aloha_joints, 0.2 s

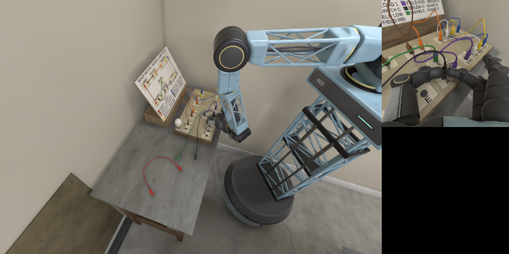R joints 20 91 2 114 -128 79 -71, 432 -349 881, 17 -88 -45, -98 -21 3, 7, tips 0 -18 157, 30 94 177, 0 12 161, -30 94 177. Torso joints 851. Base. Camera 820 333 1732, -20 -58 -79, -96 26 6
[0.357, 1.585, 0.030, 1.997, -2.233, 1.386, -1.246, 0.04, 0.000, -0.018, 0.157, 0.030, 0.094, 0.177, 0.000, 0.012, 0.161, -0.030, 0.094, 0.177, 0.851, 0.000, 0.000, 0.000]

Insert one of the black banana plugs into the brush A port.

[0.355, 1.593, 0.030, 1.989, -2.231, 1.385, -1.246, 0.00, 0.000, -0.014, 0.155, 0.030, 0.094, 0.177, 0.000, 0.006, 0.158, -0.030, 0.094, 0.176, 0.850, 0.000, 0.000, 0.000]
